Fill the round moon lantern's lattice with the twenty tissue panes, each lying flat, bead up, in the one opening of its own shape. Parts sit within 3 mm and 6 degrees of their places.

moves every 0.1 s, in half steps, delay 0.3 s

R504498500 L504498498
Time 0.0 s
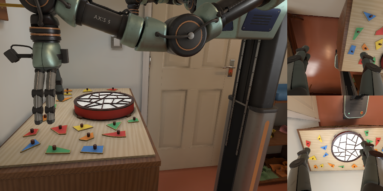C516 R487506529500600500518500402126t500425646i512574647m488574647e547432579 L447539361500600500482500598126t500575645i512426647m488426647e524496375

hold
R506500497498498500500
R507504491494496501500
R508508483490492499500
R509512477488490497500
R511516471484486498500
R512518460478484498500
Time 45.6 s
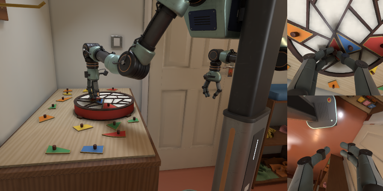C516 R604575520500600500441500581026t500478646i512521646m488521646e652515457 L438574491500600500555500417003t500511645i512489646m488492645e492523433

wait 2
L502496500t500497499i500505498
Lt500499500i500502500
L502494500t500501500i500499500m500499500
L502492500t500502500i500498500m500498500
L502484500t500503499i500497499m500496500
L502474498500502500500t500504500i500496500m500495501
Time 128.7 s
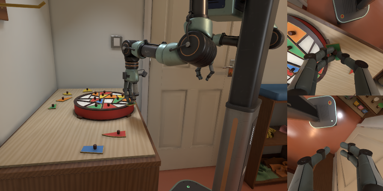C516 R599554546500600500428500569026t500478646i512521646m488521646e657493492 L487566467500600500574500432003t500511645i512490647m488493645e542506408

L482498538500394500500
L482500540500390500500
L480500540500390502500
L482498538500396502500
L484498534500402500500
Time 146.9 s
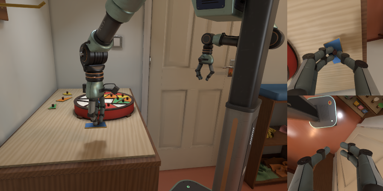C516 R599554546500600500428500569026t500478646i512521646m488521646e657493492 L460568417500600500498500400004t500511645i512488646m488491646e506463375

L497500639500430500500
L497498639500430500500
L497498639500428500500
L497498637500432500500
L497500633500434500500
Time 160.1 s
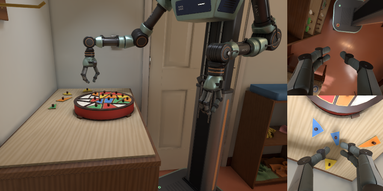C516 R420565546500600500424500435026t500478646i512521646m488521646e495497570 L572567435500600500585500552024t500521645i512480647m488480647e640494475

hold
hold
hold
hold
R502498500
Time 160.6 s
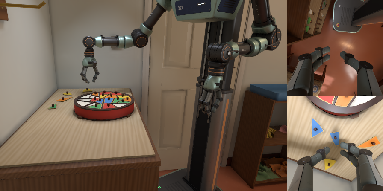C516 R420565547500600500424500435026t500478646i512521646m488521646e495497570 L572567436500600500585500552024t500521645i512480647m488480647e640494475

hold
hold
R502496500 L502504500
Re500510504 L502510500e500512500
R502496500e499520508 L502518500e500522500
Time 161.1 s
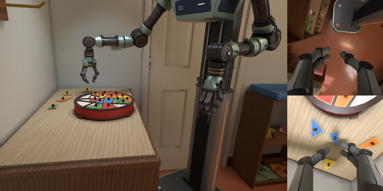C516 R420565547500600500424500435026t500478646i512521646m488521646e495497570 L572567436500600500585500552024t500521645i512480647m488480647e640494475

Re499526512 L504526500e502528500
Re497528512 L502530500e500532500
R504496500e497532512 L502536500e500538500
Re495534513 L502538500e500540500
Re495534513 L504540500e500542500
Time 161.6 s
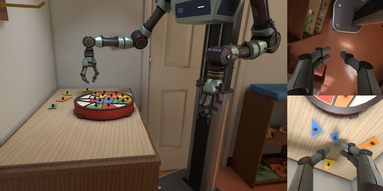C516 R420565547500600500424500435026t500478646i512521646m488521646e495502572 L572573436500600500585500552024t500521645i512480647m488480647e640500475

Re493534513 L504542500e500542500
Re493534511 L502540500e500542500
Re493530509 L502536500e500538500
R502498500e493526507 L502530500e500532500
Re495520507 L502526500e500528500
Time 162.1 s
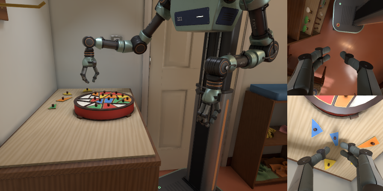C516 R420564547500600500424500435026t500478646i512521646m488521646e494511575 L572583436500600500585500552024t500521645i512480647m488480647e640510475

Re496514504 L502520500e500520500
L502512500e500512500
hold
hold
R504508500
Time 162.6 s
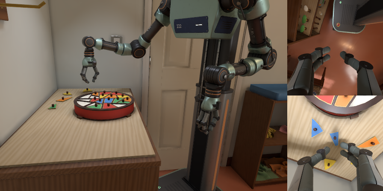C516 R420564547500600500424500435026t500478646i512521646m488521646e493516577 L572589436500600500585500552024t500521645i512480647m488480647e640517475

R504520500500498500500
R506542499500494500500
R504558502500492500500
R504556502500494500500
R504546500500496502500 L502500500
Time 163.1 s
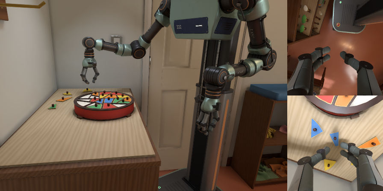C516 R420567547500600500425500434026t500478646i512521646m488521646e494517576 L572589436500600500585500552024t500521645i512480647m488480647e640517475

R504526500
R504510500500498500500
hold
R504498500
hold
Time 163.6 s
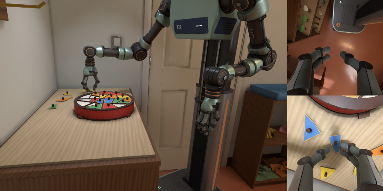C516 R420579547500600500428500431026t500478646i512521646m488521646e495519573 L572590436500600500585500552024t500521645i512480647m488480647e640517475

hold
hold
hold
R502498502
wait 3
R502508500t500505500i500495500m500495500
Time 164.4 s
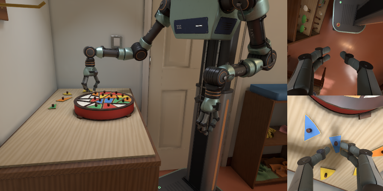C516 R420579547500600500428500431026t500478646i512521646m488521646e495519574 L572590436500600500585500552024t500521645i512480647m488480647e640517475

R502520498
R502530498t500505500
R500530498t500505500i500495500m500495500
R500520500t500505500i500495500m500495500
R502510500t500505500i500495500m500495500
Rt500501500i500499500m500499500
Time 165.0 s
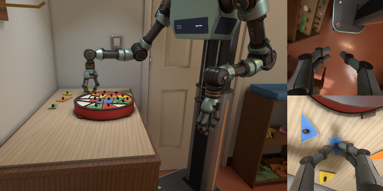C516 R420585547500600500428500431015t500484646i512516647m488516647e496519571 L572590436500600500585500552024t500521645i512480647m488480647e640517475

Rt500504498i500497499m500497499
R502498500t500507497i500495498m500496498
hold
Rt500505498i500495498m500497499
R502496500i500494498
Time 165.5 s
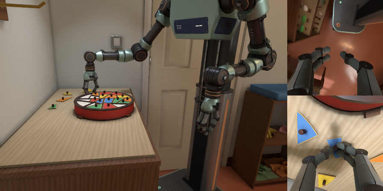C516 R420586547500600500428500431005t500489645i512512646m488510646e496520571 L572590436500600500585500552024t500521645i512480647m488480647e640517475

R502486498
R504472496
R506448479500494500500t500503499
R507430459500488500500
R510422428500480502500
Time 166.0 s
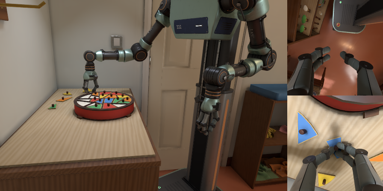C516 R420583546500600500428500430003t500490644i512512646m488507645e495519571 L572590436500600500585500552024t500521645i512480647m488480647e640517475

R514430408500474500500
R516448392500468500500
R516470388500468500500
R517486385500468500500
R516494390500468500500
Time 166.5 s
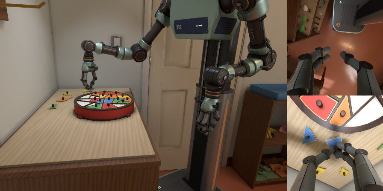C516 R422568528500600500442500418003t500490645i512512646m488507645e494521561 L572590436500600500585500552024t500521645i512480647m488480647e640517475

R516498392500468500500
R515500398500470500500
R513498418500476500500
R509498441500482500500
R506498467500490502500
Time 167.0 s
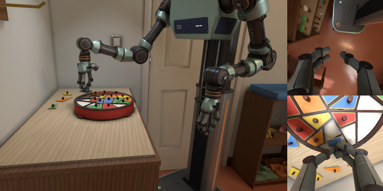C516 R426566500500600500467500405003t500490645i512512646m488507645e495521536 L572590436500600500585500552024t500521645i512480647m488480647e640517476

R503498488
hold
hold
hold
hold
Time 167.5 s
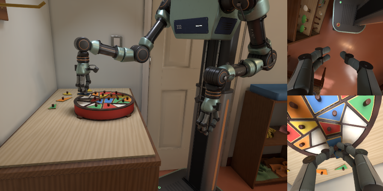C516 R427566491499600500476500403003t500490645i512512646m488507645e496519529 L572590436500600500585500552024t500521645i512480647m488480647e640517476

hold
hold
R502498504
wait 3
R502510500
R502522500500504500500
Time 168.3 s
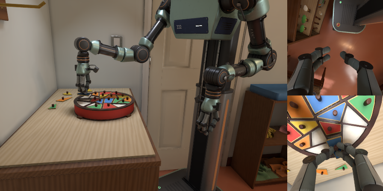C516 R427566492499600500475500403003t500490645i512512646m488507645e496519530 L572590436500600500585500552024t500521645i512480647m488480647e640517476

R504528502
R502526502
R502522502
R502514500i500493497
R502506500
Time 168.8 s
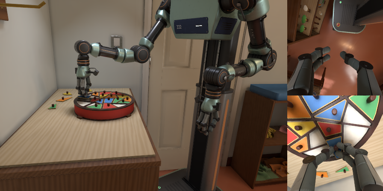C516 R427572492500600500474500404003t500490645i512512646m488507645e497520530 L572590436500600500585500552024t500521645i512480647m488480647e640517475

hold
hold
hold
hold
Rt500502500i500497499
R502496502t500501500i500499500
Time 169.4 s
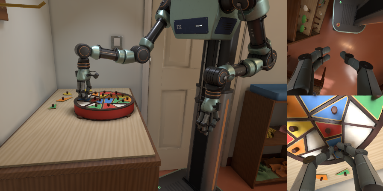C516 R427574492500600500474500404003t500490645i512512646m488507645e497520530 L572590436500600500585500552024t500521645i512480647m488480647e640517476

Rt500499500i500502500m500502500
R502494502t500497499i500503500m500503500
R500484502t500496499i500504499m500505500
R499474506500502500500t500491500i500507500m500509501
R495462525500504500500m500509501
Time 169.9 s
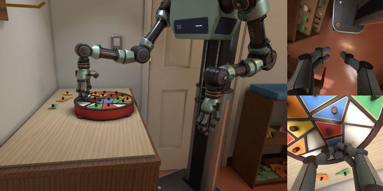C516 R427573492500600500474500404005t500489645i512513647m488508645e497520530 L572590436500600500585500552024t500521645i512480647m488480647e640517476

R489456547500508500500t500494501
R481466583500514498500m500504501
R474482610500520498500m500503501
R470494626500524500500t500499500
R470498628500524500500
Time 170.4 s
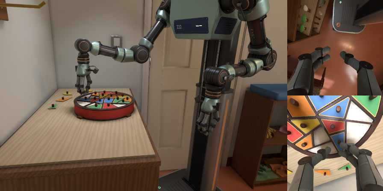C516 R425566498499600500470500405023t500480645i512520646m488518646e494520536 L572590436500600500585500552024t500521645i512480647m488480647e640517475

R468498630500524500500
R469498632500524500500
R468498626500522500500
R468500628500522500500
R468506628500524500500
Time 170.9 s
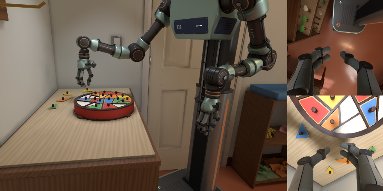C516 R417565530500600500451500413025t500479645i512521646m488520647e489517563 L572590436500600500585500552024t500521645i512480647m488480647e640517475

R468516630500524500500
R470538626500524500500
R471554620500522502500
R478556595500518502500
R483544568502512502500
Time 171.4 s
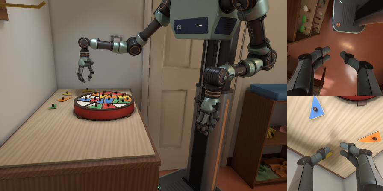C516 R409567563501600500434500425025t500479645i512521646m488520647e486508580 L572590436500600500585500552024t500521645i512480647m488480647e640517475

R492528537
R499510512502502502500
hold
hold
hold
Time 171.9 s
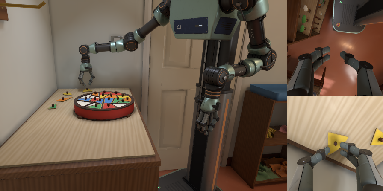C516 R404579582500600500426500433025t500479645i512521646m488520647e482504580 L572590436500600500585500552024t500521645i512480647m488480647e640517475

hold
hold
R502496498
R502494496
hold
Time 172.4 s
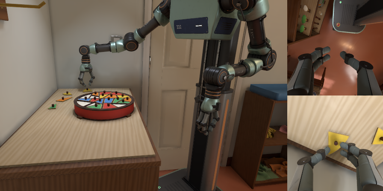C516 R404579583500600500425500433025t500479645i512521646m488520647e482504580 L572590436500600500585500552024t500521645i512480647m488480647e640517475

hold
R504496498
hold
hold
R502510500t500505500i500495500m500495500
R502522500
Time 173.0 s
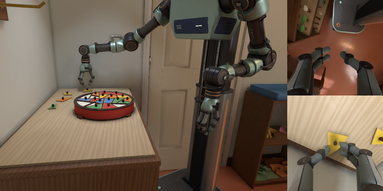C516 R404579582500600500425500433025t500479645i512521646m488520647e482504580 L572590436500600500585500552024t500521645i512480647m488480647e640517475

R502530498m500495500
R502528498t500505500i500495500m500495500
R504520498i500495500m500495500
R504510500500500500500t500505500i500495500m500495500
Rt500501500i500499500m500499500
